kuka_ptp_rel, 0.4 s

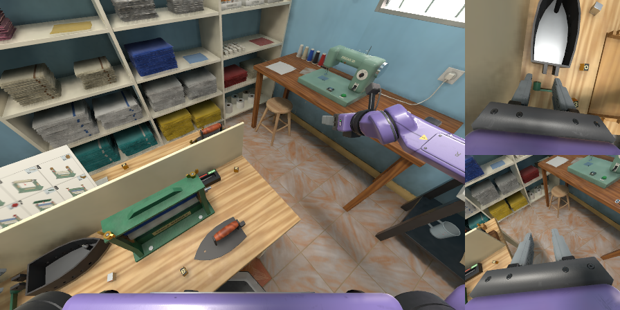R joints 135 79 47 115 51 48 30, 603 -349 325, 82 9 -57, 11 -99 0, 38. L joints 124 139 73 90 41 125 -145, 154 659 114, 19 -29 -94, -84 -55 0, 42. Torso joints 833. Base. Head 0 50. Camera 127 0 704, 64 0 -77, 0 -100 0

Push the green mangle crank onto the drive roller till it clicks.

R: PTP_REL {A1 0.02, A2 0.13, A3 -0.02, A4 0.00, A5 0.06, A6 -0.04, A7 -0.13}
L: PTP_REL {A1 2.58, A2 -1.07, A3 -2.29, A4 -6.56, A5 0.55, A6 -2.36, A7 -1.96}
